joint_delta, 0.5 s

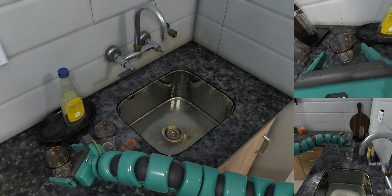R joints -15 15 18 14 9 -14 -163, 911 -328 81, 87 -26 -43, -28 -96 0, 110. Torso joints 674. Camera 638 101 806, 5 -70 -71, -100 -7 0

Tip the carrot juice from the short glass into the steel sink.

R540509510558573381473500
